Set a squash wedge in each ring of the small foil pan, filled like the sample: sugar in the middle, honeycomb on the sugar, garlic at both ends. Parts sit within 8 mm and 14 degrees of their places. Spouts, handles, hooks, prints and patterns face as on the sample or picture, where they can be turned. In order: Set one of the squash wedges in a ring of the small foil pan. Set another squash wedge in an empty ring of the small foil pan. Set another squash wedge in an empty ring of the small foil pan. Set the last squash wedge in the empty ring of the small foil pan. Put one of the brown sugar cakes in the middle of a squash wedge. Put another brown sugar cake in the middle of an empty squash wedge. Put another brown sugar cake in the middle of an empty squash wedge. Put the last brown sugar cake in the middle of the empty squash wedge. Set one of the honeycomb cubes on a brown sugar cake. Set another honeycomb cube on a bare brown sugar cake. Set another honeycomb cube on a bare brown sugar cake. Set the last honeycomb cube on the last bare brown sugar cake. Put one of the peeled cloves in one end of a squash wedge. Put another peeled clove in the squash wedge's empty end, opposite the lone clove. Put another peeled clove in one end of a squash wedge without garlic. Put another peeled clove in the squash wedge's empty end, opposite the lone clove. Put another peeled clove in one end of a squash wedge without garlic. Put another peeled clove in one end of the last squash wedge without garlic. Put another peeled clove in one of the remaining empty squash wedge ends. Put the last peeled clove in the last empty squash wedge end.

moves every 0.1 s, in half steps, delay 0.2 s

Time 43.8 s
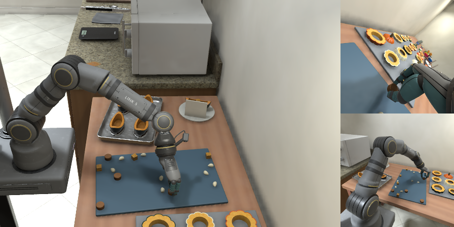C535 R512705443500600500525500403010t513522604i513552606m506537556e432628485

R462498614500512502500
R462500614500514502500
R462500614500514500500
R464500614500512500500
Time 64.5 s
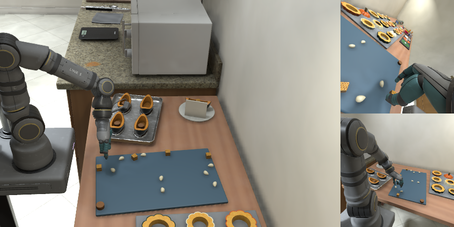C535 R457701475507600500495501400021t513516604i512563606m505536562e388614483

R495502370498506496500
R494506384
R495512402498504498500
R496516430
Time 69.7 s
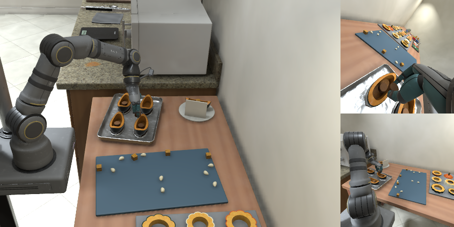C535 R480700538510600500505499400009t513523604i513552605m506537556e417625512

R528510619
R523526599502496498500
R518540573502496498500
R510542542
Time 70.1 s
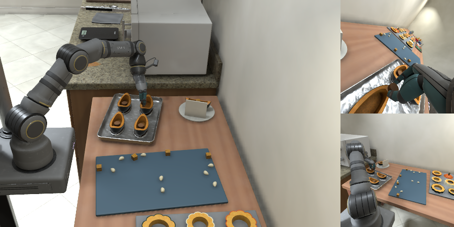C535 R485702561509600500508500400009t513523604i513552605m506537556e425639526

R507538518
R502528504
R502520500
R500512500
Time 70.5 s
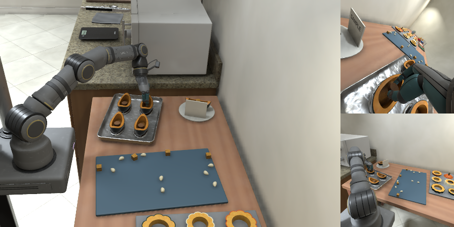C535 R486710568510600501509500400009t513523604i513552605m506537556e428652533

R502508498
hold
hold
hold
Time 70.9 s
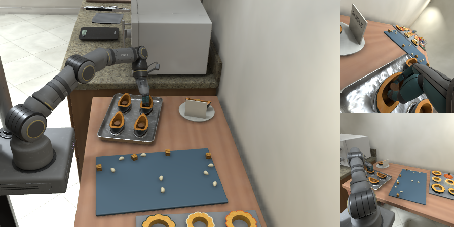C535 R486712569510599501510500400009t513523604i513552605m506537556e428653533

hold
hold
R500498498
R498498498
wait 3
R502500498t501504499i500496499
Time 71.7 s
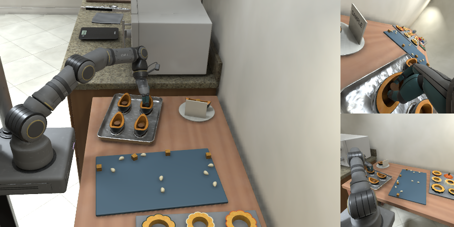C535 R486712569510599501509500400009t513523604i513552605m506537556e428653533

R500502496t500501500i500499500
Rt500499500i500501500
R500498498t500499500i500501500
R502486500500498500500t500498500i500502500
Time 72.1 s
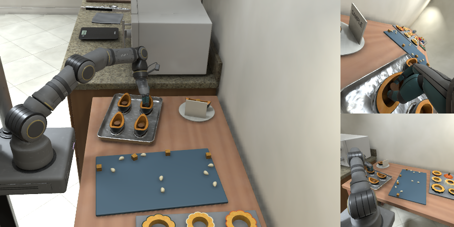C535 R486712568510599501509500400010t513522605i513553606m506537556e428653533

R502474498t500498500i500502500
R500458498500492500500t500494500i500507500m500500501
R502446496500484502500t500499500i500503500m500500502
R504434496498472504500t500498500i500504500m500500504
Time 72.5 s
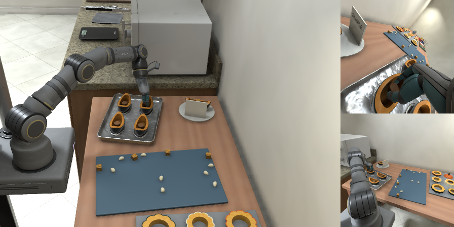C535 R486710568510599501510500401013t513520605i513555606m506537556e428652533

R510424493498464504500t500501500m500500505
R517418489498460504500
R527420485498458504500m500500503
R543432478498458504500
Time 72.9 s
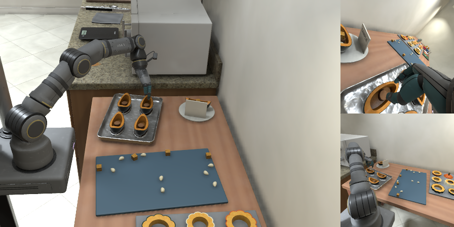C535 R487697568508600502528500404017t513518605i513560606m506536560e425645530

R555446471498458504500
R568464464498458502500
R574480462498458502500
R578492460498458502500
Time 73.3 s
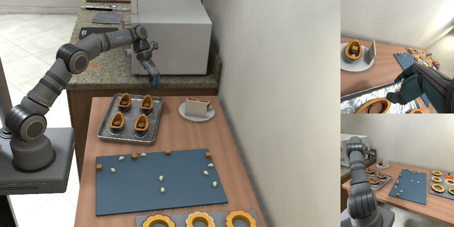C535 R495685564504600503553500415017t513519605i513560606m506536562e425639525

R578498460498458502500
R578500460498458502500
R576500462498458502500
R568498464498462502500
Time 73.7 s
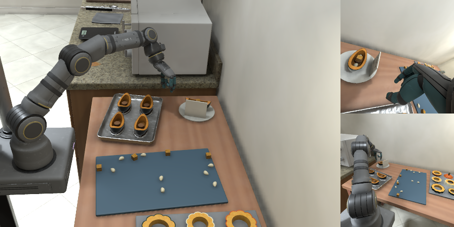C535 R509684557502600502574500433017t513519605i513560606m506536562e428637520

R558498469498468500500
R543498476498478500500
R531500482498486500500
R520500491500492500500
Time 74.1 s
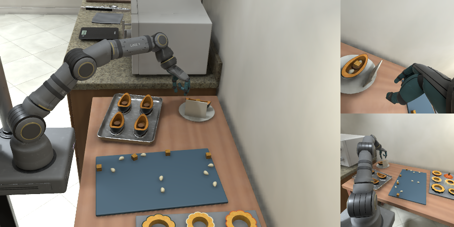C535 R522684551500600500587500452017t513519605i513560606m506536562e433639515

R512498495
hold
R502498496
hold
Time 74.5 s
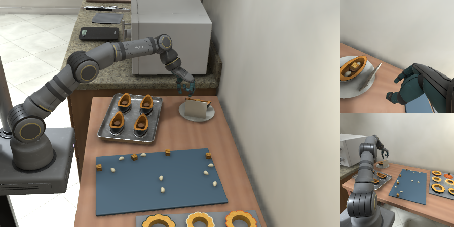C535 R525684550500600500590500456017t513519605i513560606m506536562e435640514

hold
hold
R503502488500498500500
R507506474500494500500
R514510453500486500500
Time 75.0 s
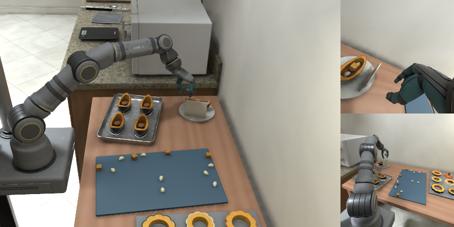C535 R525684549500600500590500456017t513519605i513560606m506536562e435640514

R519512435500480500500
R523518413500474500500
R528522396500470500500e496468430
R532524386500468500500
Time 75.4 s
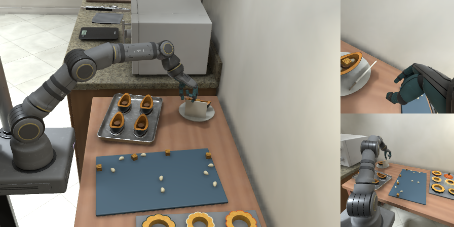C535 R528686540500600500594500465017t513519605i513560606m506536562e435636509

R534524382500466500500
R532524382502466500500
R532524384502466500500
R534528384500466500500
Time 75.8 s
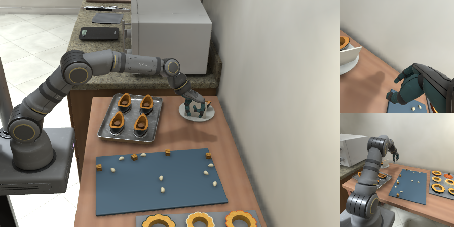C535 R534691520500600499599500485017t513519605i513560606m506536562e435632497

R536534390500466500500
R535540406500470500500
R530544426500474500500
R524540455500482500500
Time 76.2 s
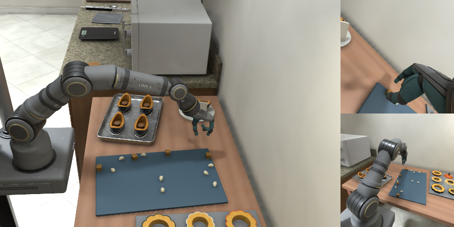C535 R540696499500600500600500507017t513519605i513560606m506536562e438634483

R519534475500488498500
R511522489
R506512496
hold
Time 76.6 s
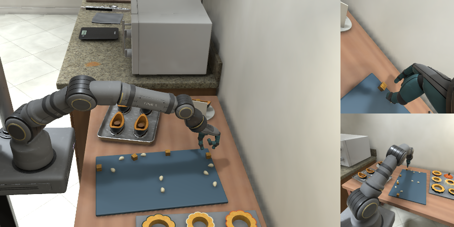C535 R545704491500600500598500518017t513519605i513560606m506536562e443641475

hold
hold
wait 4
R503514510
R505528518500504500500
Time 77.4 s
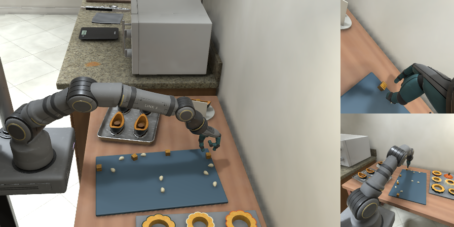C535 R545705491500600500598500518017t513519605i513560606m506536562e443642475

R505542520500506500500
R505544514500506500500t499503500i499496500
R502536506t500506500i500494500
R502524502i500493500
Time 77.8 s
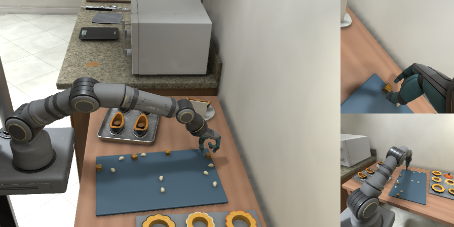C535 R546710494500600500599500516017t513519605i513560606m506536562e445644477

R500514500t500505500i501493500
Rt499504500i500493500
Rt499505500i500493500
R500500498t500503499i500495498
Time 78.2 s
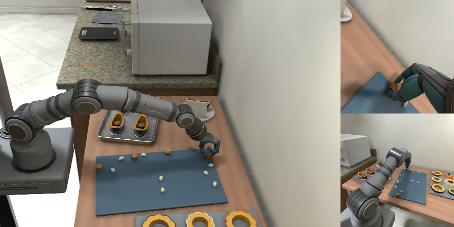C535 R546714495500600500599500515007t513524605i513553606m506536562e446645478

Rt501504499i501495498m500500498
Rt501504498m500500497
Ri501497499
Rm500500497
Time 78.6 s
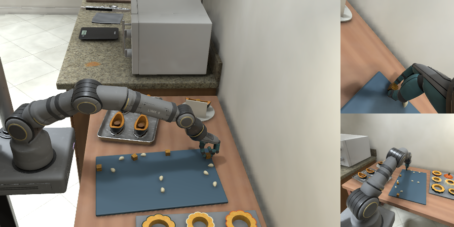C535 R546715494500600500599500515006t513525605i513551606m506536561e446646478

hold
R500496500
R500486500
R498472500
R494452506500502500500
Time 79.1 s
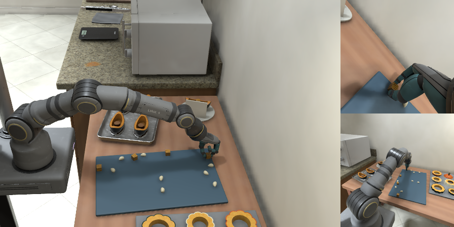C535 R546715494500600500599500515006t513525604i514551606m506537558e446646478

R485438517500504500500
R464438546500506500500
R444450571500508500500
R427470592500508502500
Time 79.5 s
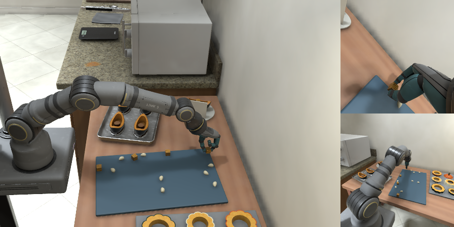C535 R545707496500600500599500514006t513525604i514551606m506537558e444642479

R421486598500510502500e447446549
R419496600500510502500e449456549
R419498602500508500500
R419500602500508500500
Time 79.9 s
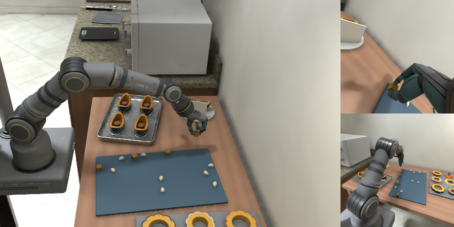C535 R533701511500600500600500508006t513525604i514551606m506537558e435631487

R419500602500508500500
R419500602500510502500
R419498600500510502500
R419498600500510500500
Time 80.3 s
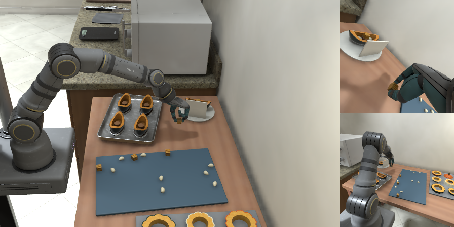C535 R518700530501600500600499503006t513525604i514551606m506537558e425625496

R419500600500508500500
R419500602502508500500t502504499m500500499
R423504598502508502500
R431510588500508502500
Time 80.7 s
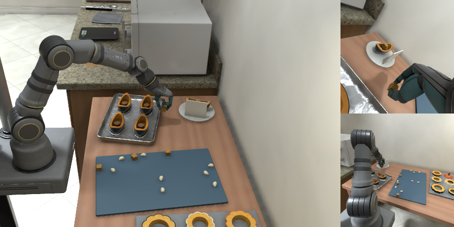C535 R503700549500600499600500497006t513525604i514551606m506537558e419623503

R444520571500506502500
R463526548500504500500
R479530525500504500500
R493524510
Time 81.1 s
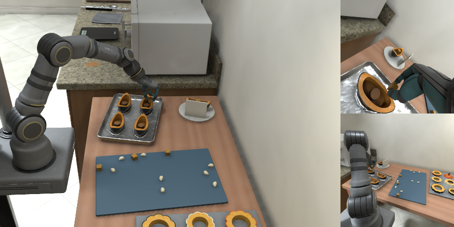C535 R489702566500600500600500492006t514525604i514551606m506537557e416624510

R498520502
R500512498
R500508498
Rt499503499i500495498
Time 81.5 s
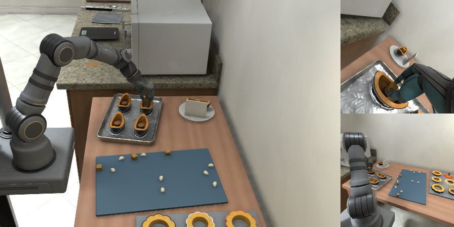C535 R487707569500600500600500490006t514525604i514551606m506537557e417626513

hold
hold
hold
hold
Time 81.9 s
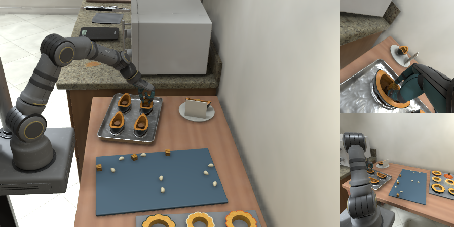C535 R486708569500600500600500490006t514524604i513550605m506537557e417626514

hold
R502500496
hold
hold
hold
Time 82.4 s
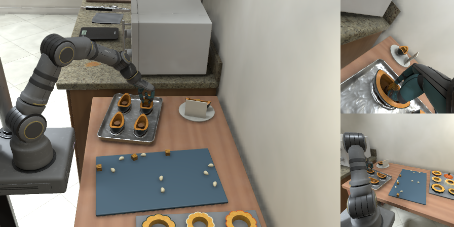C535 R486708569500600500600500490007t513524604i513550605m506537557e417626514

R502500498t500503500i500498500
R504502496t500501500i500499500
Rt500499500i500501500
R502498498t500498500
R500488498t500498500i500502500
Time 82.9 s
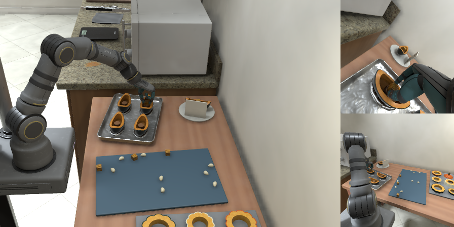C535 R487709569500600500600500490007t513524604i513551606m506537557e417626514

R500476496500502500500t500497500i500503500
R503466488500510500500
R507462476500518500500t500499500i500504500m500500502
R514466453500530500500t500498500i500506500m500499503
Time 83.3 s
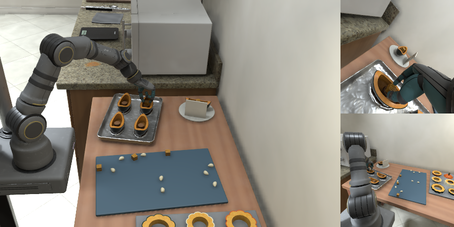C535 R487706569500600500599500489011t513521604i513553605m506537557e417626513

R520476431500536500500
R524488419500542500500m500500503
R523494415500542500500
R523498415500542500500m500501502
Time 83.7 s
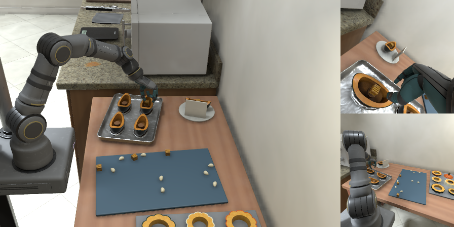C535 R490701560500600500596500471015t513519604i513559605m506536560e416624511

R524498417500542500500
R524500417500542500500
R524500417500542500500
R523500415500542500500
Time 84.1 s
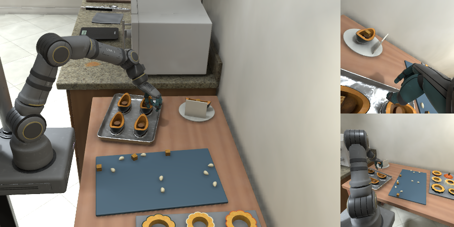C535 R494700544500600500584500446017t513519604i513560605m506537562e416623508

R523498415500542500500
R524498417500540500500
R526500417500540500500
R526500417498542500500
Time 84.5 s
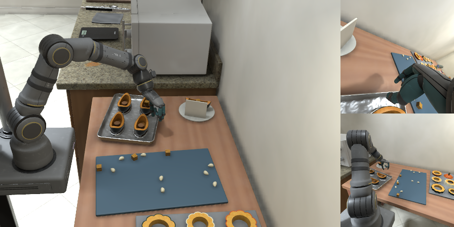C535 R498700529500600500566500425017t513519604i513560605m506537562e418623507

R524500417498542500500
R523500415500542500500
R522504417500540500500
R518508425500536500500e529514486
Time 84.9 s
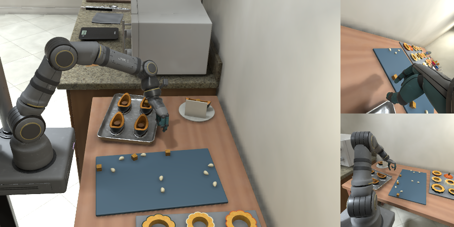C535 R503700514500600500544500410017t513519604i513560605m506537562e422625505

R513514439500532500500
R508516456500522500500
R504516470500514500500
R503512482
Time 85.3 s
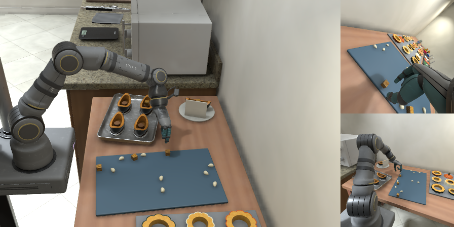C535 R506702501500600500523500403017t513519604i513560605m506537562e427627503

R501508490500504500500
hold
hold
hold
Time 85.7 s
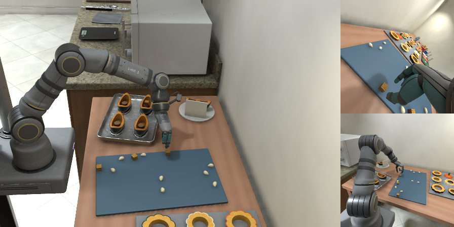C535 R507704498500600500518500402017t513519604i513560605m506537562e429629503

R508514496500502500500
R514528493500504500500
R516540493500506500500
R512542495t500503500i500497500
R508536496500504500500t500505500i500495500
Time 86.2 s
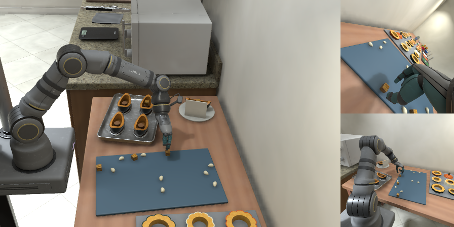C535 R508707497500600500517500401017t513519604i513560605m506537562e430630503

R504526498
R502514498t500504500i500495500
Rt500504500i500495500
Ri500495500
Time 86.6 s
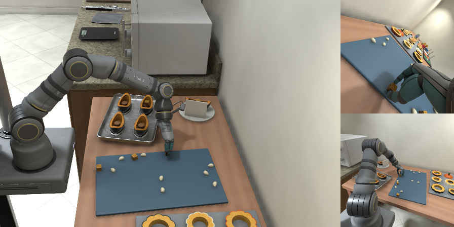C535 R509714497500600500514500401011t513523604i513556605m506537562e434634505

Rt499504500i500495500
Rt500502499i500497499
Rt500503499i501496499m500500498
Rt501506498i501494498m500500497
